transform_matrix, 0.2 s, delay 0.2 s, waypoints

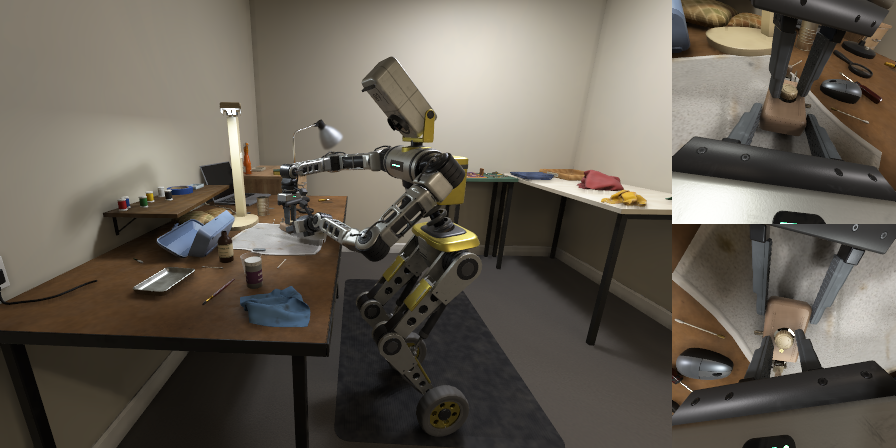R 480 -253 55, 1 2 -100, 63 78 2, 32. L 462 -218 32, 43 -84 -34, -89 -46 0, 60. Base. Camera 550 1095 424, -19 -94 -28, -98 20 0
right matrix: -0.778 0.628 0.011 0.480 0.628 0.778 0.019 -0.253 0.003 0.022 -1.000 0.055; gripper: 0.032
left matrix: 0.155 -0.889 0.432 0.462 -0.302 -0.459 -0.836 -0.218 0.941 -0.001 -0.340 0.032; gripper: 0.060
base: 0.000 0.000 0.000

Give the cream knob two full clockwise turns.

right matrix: -0.757 0.653 0.013 0.480 0.653 0.757 0.019 -0.254 0.003 0.022 -1.000 0.055; gripper: 0.015
left matrix: 0.153 -0.892 0.426 0.462 -0.302 -0.453 -0.839 -0.218 0.941 0.000 -0.339 0.032; gripper: 0.045
base: 0.000 0.000 -0.001
